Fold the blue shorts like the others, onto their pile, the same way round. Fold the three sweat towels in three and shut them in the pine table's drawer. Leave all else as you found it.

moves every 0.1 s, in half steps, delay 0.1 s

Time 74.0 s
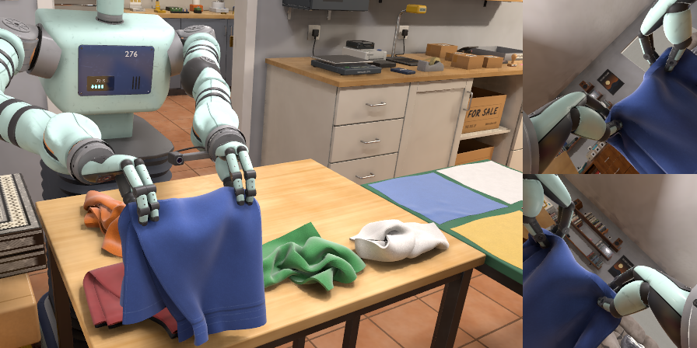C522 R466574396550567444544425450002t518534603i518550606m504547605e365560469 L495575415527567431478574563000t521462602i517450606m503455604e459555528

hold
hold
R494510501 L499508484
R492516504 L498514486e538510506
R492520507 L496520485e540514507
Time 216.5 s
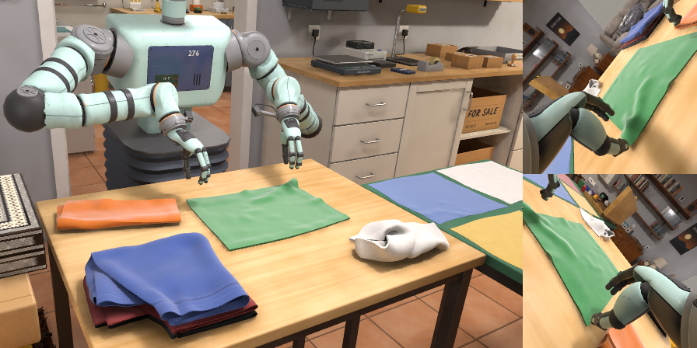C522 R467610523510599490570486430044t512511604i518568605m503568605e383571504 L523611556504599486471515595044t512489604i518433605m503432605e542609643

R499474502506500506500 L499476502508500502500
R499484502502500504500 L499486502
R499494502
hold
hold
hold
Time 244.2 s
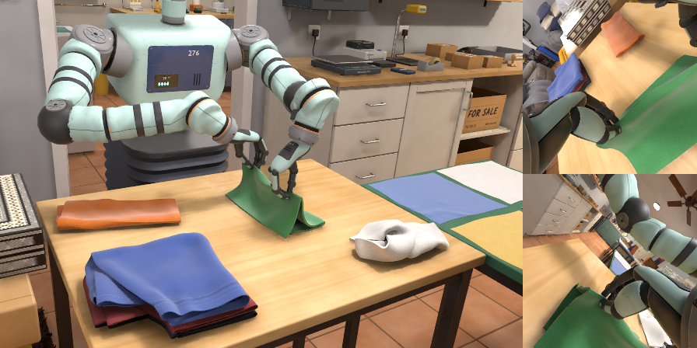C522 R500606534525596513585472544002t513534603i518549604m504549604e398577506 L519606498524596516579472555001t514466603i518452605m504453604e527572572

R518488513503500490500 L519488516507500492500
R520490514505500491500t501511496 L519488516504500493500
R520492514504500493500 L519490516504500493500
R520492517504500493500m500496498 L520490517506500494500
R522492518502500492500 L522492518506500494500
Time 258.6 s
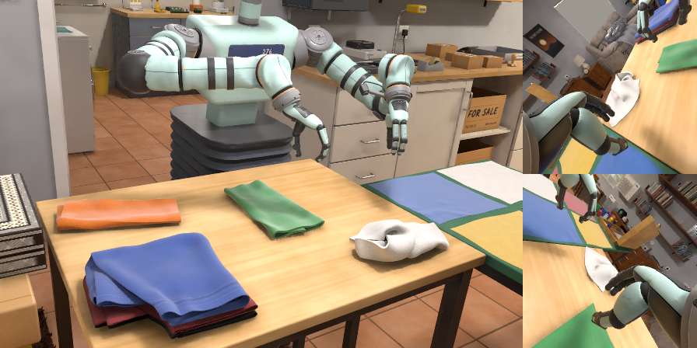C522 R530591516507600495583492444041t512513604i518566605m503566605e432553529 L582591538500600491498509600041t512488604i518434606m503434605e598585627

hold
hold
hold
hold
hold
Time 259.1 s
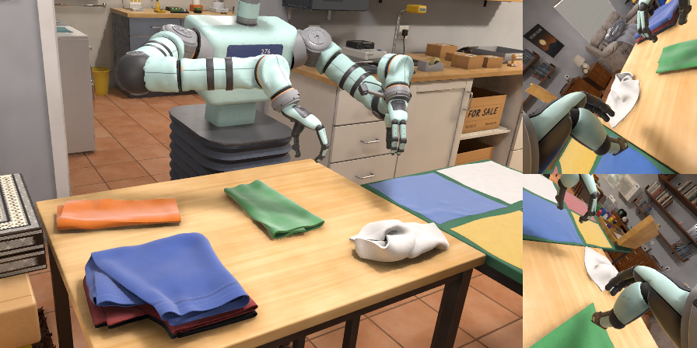C522 R530591516507600495583492444041t512513604i518566605m503566605e433553529 L582592538500600491498509600041t512488604i518434606m503434605e598585628

R499496502
R499494502 L499494502
Re503508495 Le505506491
Re503514490 L500494504e511514485
R499496502e504518489 Le513518482
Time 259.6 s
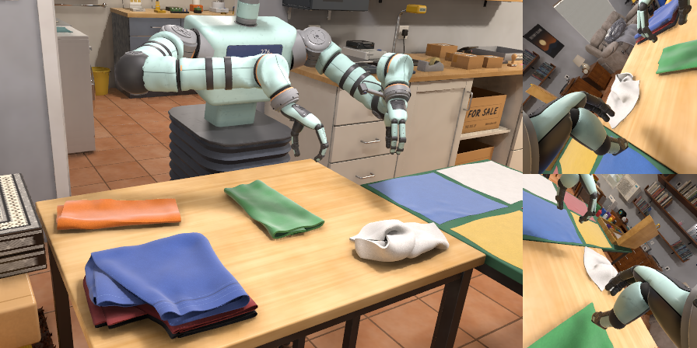C522 R529591516507600495583492444041t512513604i518566605m503566605e433554528 L582591538501600491498509600041t512488604i518434606m503434605e598586627

Re505516487 Le514516480
Re505520487 L499492502e517516480
Re506522485 Le519518476
Re507522483 Le520520474
Re509524484 Le520520474
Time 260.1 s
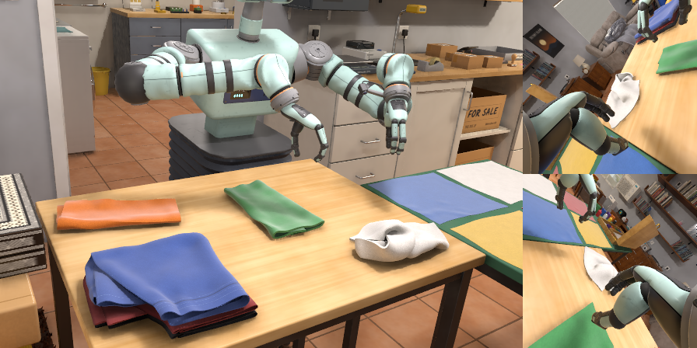C522 R529591516507600495583492444041t512513604i518566605m503566605e433559525 L582591538501600491498509600041t512488604i518434606m503434605e603591622

Re509526484 Le519518476
Re509524484 L498494503e516516477
R498496503e510524487 L498496503e515514479
R500498504e509522489 Le513512482
Re509518489 L499498502e509510484
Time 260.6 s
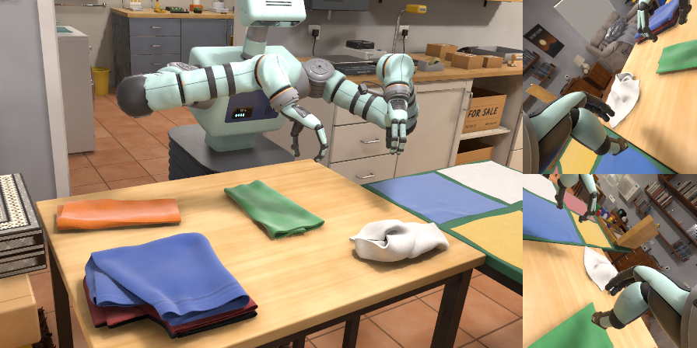C522 R529591516507600495583492444041t512512604i518566605m503566605e435565521 L582591538501600491498509600041t512488604i518434606m503434605e608595616

R499498502e507516492 Le507510488
L499500502
R499498502 L499498502
hold
hold
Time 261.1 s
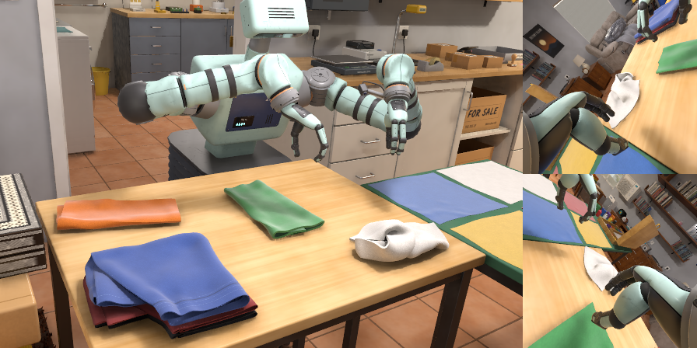C522 R529591516507600495583492444041t512512604i518566605m503566605e435567520 L582591538501600491498509600041t512488604i518434606m503434605e610596614

hold
hold
E500497
E500482
E500459
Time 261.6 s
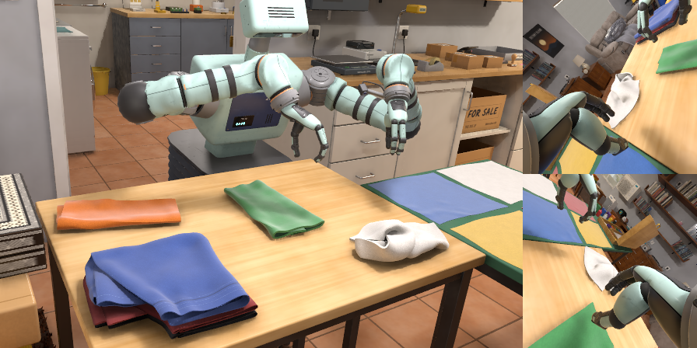C522 R529591516507600495583492444041t512513604i518566605m503566605e436567520 L582591538501600491498509600041t512488604i518434606m503434605e610596614

E500444
E500448
hold
hold
hold
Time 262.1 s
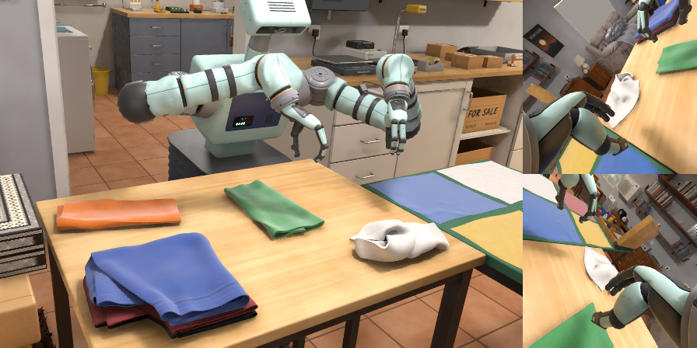C522 R529591516507600495583492444041t512512604i518566605m503566605e435567520 L582591538501600491498509600041t512488604i518434606m503434605e610596614

hold
hold
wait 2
R510500492 L505500491500498500500
R521502480502502501500t500501500i500499500 L511502477
R532508470m500499500 L518506462503496499500
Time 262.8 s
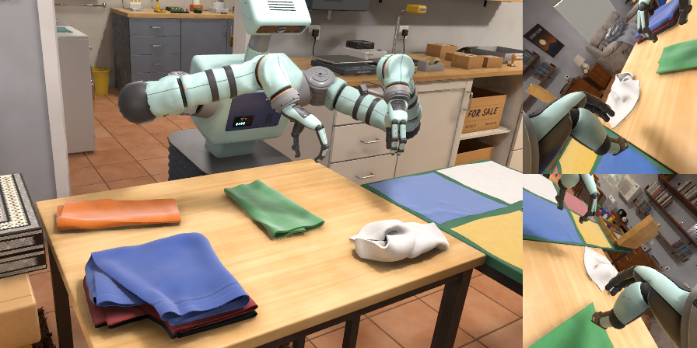C522 R530591515507600495583492444041t512512604i518566605m503566605e436568519 L582592537501600491497509600041t512488604i518434606m503434605e610596614

R538512462501502503500m501500500 L520510454504494500500t500499500
R539514461501504503500t501505500i500497500m500498500 L521514452502494501500
R541516462t500502500i500499500 L521516452502494501500i500501500m500501500e474510469
R540518463500504500500t500503500i500497500 L520518454503494499500e473508468
R537520464t500499500i500499500m500498500 L519520456501494498500
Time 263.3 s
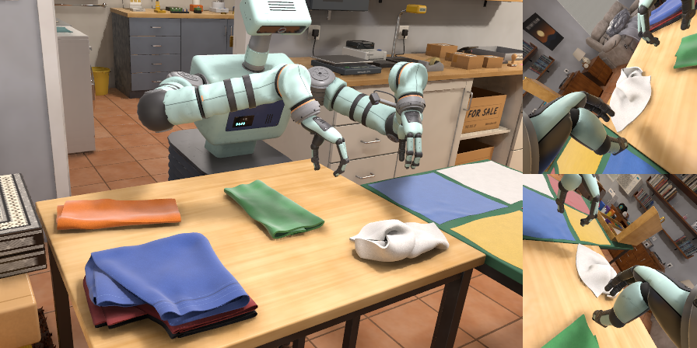C522 R541595505504600497581495442036t513516604i518564605m503565605e447571518 L588595525500600494493506600040t512487604i518434606m503434605e605596607

R536520466499504502500m500499500 L518520457501494498500
R534522469501504503500t500499500 L518522457503494499500
R534524469 L518524457
R533528471500502500500t500501500i500499500 L517528459500496500500
R532534470499504502500i500499500m500499500 L516534461500496500500
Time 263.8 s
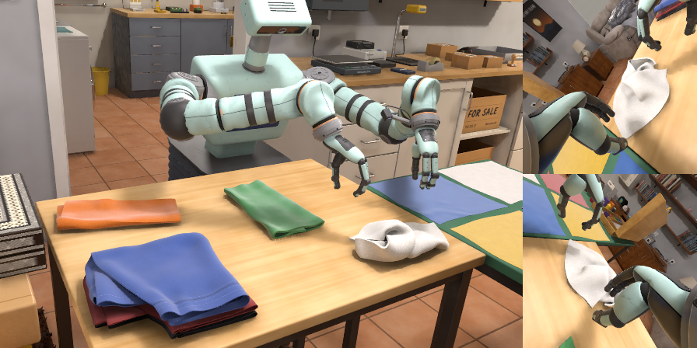C522 R551602495502600499580498440035t513515604i518563605m503563605e459575519 L594602512500600498488502599039t512487604i518435606m504435605e599596599

R531536472499504502500m500499500 L515534462501496498500
R528536477500502500500 L513534466
R523532481500502500500 L510532471500498500500
R516526484i500501500 L508526479500498500500
R512518491500502500500 L505518487
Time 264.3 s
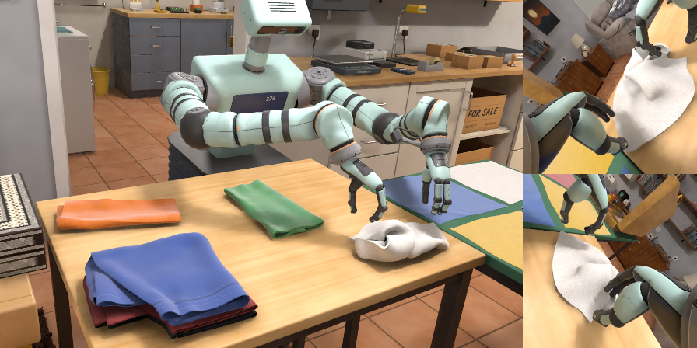C522 R559612487500600500578500437034t513516604i518562605m503563605e469580521 L598612502499600500485500599039t512487604i518435606m504435605e593594594

R504508498 L501508494
hold
hold
hold
R499498502500494500500
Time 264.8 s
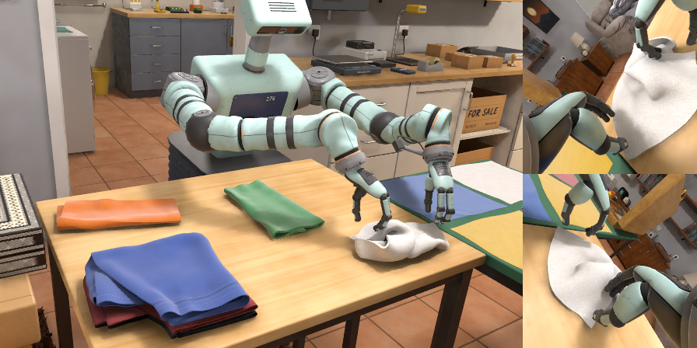C522 R561615486500600500578500437034t513516604i518563605m503563605e472582522 L599615499500600500485500599039t512487604i518435606m504435605e591594593

R498498503500488500500 L498500503
R497498505500480500500 L498502503
R497500505500476500500 L497504505
R497504505500474500500 L497504505
R497506505500474500500 L500506504
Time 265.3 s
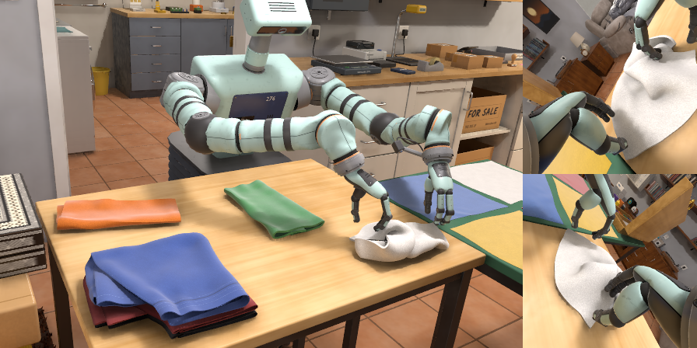C522 R561616486500600500585500448034t513516604i518563605m503563605e471583522 L599616499500600500485500599039t512487604i518435606m504435605e591594593

R498508503500476500500 L500508504
R498508503498476499500m500501500 L497510505
R497510505498474499500 L497508505
R497510505500474500500 L498508503
R498510503500476500500 L498510503
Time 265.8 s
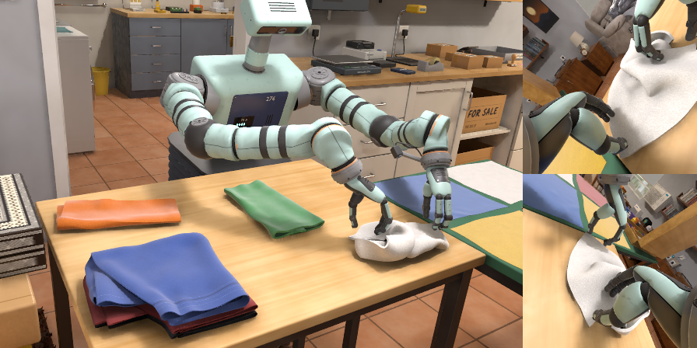C522 R560619487500600500595500470034t513516604i518563605m503563605e471586522 L599619500500600500485500599039t512487604i518435606m504435605e591596594

R498512503500480500500 L498512503
R498514503 L498512503
R498514503 L498512503
R498510503500500500500 L500508504
R498508503 L500504504
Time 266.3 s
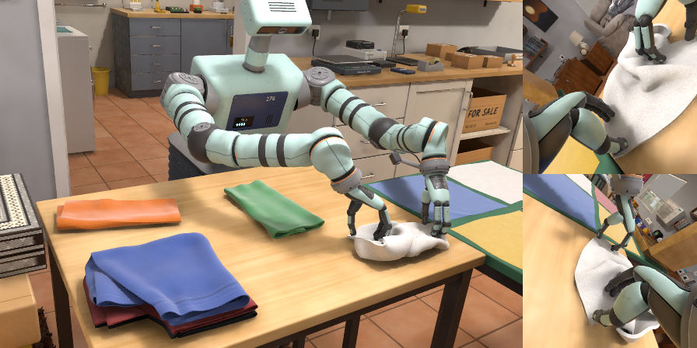C522 R560623487500600500599500484035t513516604i518563605m503563605e472589523 L599623500500600500485500599039t512487604i518435606m504435605e591598594

R499506502
Rm500500501 L499502502
Lm500501500
Lt501499501i500501500
Rt500501500i500499500m500499501 Lt500498501i500502500m500502500
R496506502500500496500t500504499i500497499m500499500 Lt501494500i500504500
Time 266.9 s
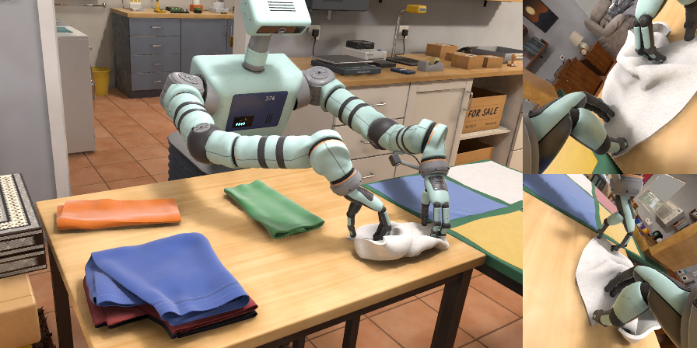C522 R560624487501600500599499484034t513516604i518563605m503563605e473590523 L599624500500600499485501599039t512487604i518435605m503435605e591599594

R494506503498500492500t501509499i500494499m500498500 L498504503497500501500t501488498i500509499m500504499
R495506501499500495500t501514497i500491498m500496499 Lt501482496i500512498m500507499
Rt501515497i500491498m500495499 L501502503i500511498m500507499
R497504501t501512497i500492498m500494499 Lt501490497m500506499
R496502502i500495499m500494500 Lt500497500m500504500
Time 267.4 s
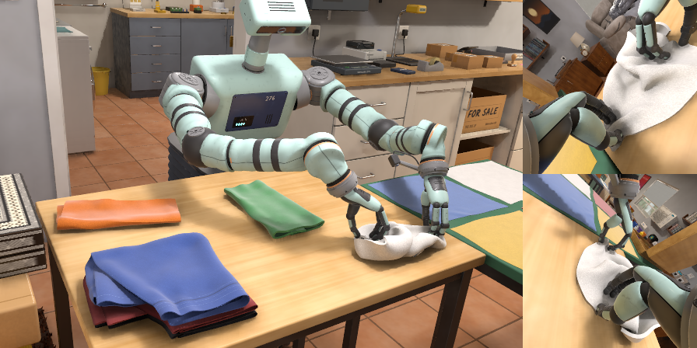C522 R560624487506600498599494484016t514528602i518554603m503560604e470592522 L599624500500600498485502599015t513471602i518446604m504442604e591600595

Ri500496500 Lt500501501i500501500
Rt500503500i500497500m500495500 Lt500502502
R495502501 Lt500502501
Rt500503500i500497500m500496500 Lt500501500i500501500m500501500
R496502502501500503500t500501500 Li500502500m500502500
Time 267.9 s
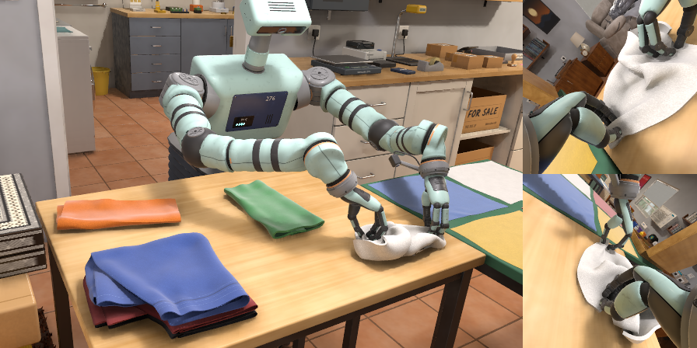C522 R560624487506600499599494484004t514535601i518549603m503555603e469592522 L599624500500600498485502599010t514470603i518448604m504445604e591600595

Rt499502500m500497501 Lt500499500
R497502501t499501500 Lt500494499i500505499m500503500
Rt500503499i499497499m501496500 Lt501491497i499507498m500504499
Rt500503499i499496499 Lt501491497m500504499
R495502501t500505499 Lt501492497i500506498m500504499
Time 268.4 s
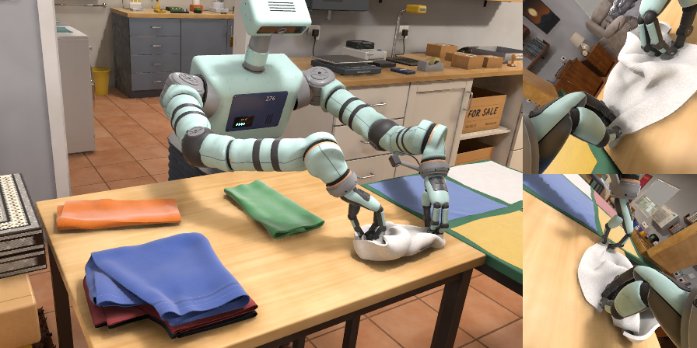C522 R560624487505600499599495485001t514536602i518547603m503552604e469592522 L599624500500600498485502599005t513468602i518451604m504448604e591600595

Rt500506498i500495499m500497500
Rt500507497i500494498m500497499
R497502501501502503500m500496499 Lt501491498i499506499m500502500
Ri500495498 Lm500502500
R496502502 Lt501491497i499507498m500503500
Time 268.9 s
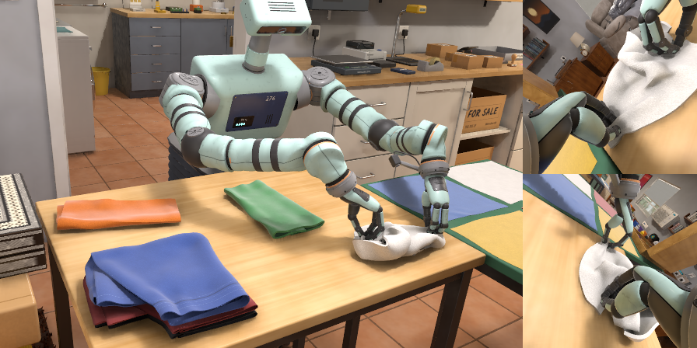C522 R559624487504600499599496484000t514538601i517545603m504550604e469591522 L599624500500600498485502599003t514467602i518452604m504450604e591600595

Lt501489496i500508497m500504499
R497502501502500501500 Lm500504499
Rt500505498
R496502502
Ri499495498 Li499508497
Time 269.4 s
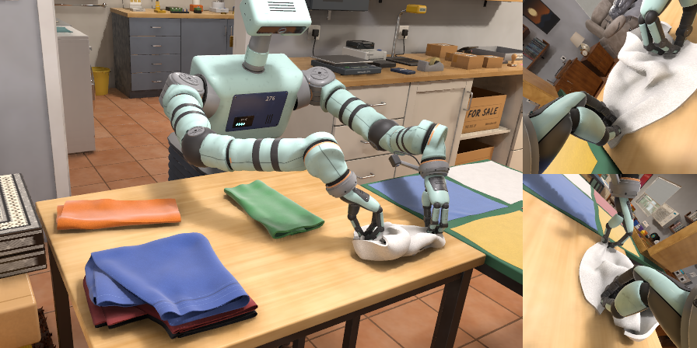C522 R559624487504600500599496484000t514538601i518545603m504549604e469591522 L599624500500600498485502599002t513467603i518452604m503452604e591600595

hold
hold
R496496502t501506498 L498496503500498500500
R496490502500502500500 L497490505
R495484504498504499500 L496484507498498499500m500504499
R494478506499506497500m500496499 L495476509
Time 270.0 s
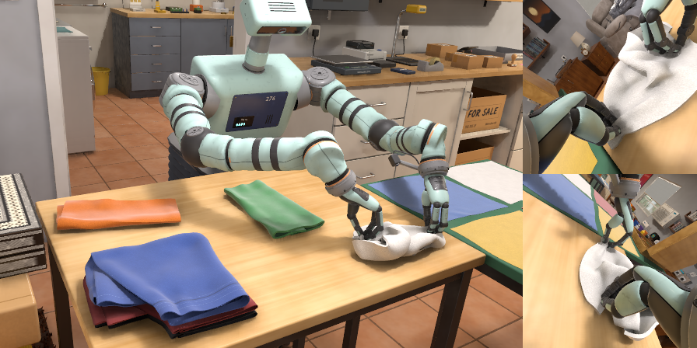C522 R559624487504600500599496484000t514538601i517545603m504549604e469591522 L599624500500600498484502599002t513467603i517453604m503452604e592600595

R494474506499506497500 L495474509498498499500
R494474506499504497500 L495474509497498501500i500508497
R494478506501504498500i500494498 L496478507497498501500
R495482504501504498500 L496482507498498499500
R498484503t501507497 L499484506498498499500t501488495
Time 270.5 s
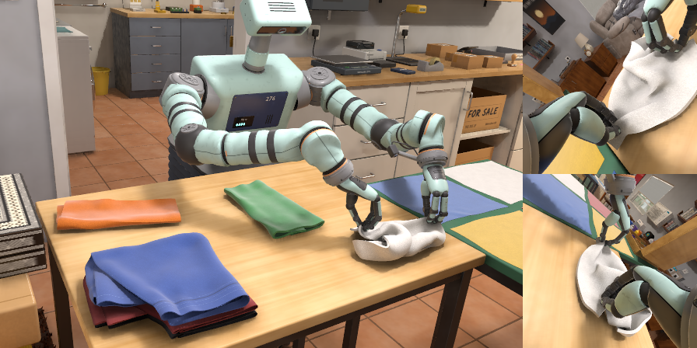C522 R558618488506600499598494479000t513538601i517545603m504548604e466589521 L598618501500600496482504598002t513467603i518453604m503452605e593599596

R498488503498502499500 L499488506
R498492503
L498496503
Rm500496499 Lt501488496
hold
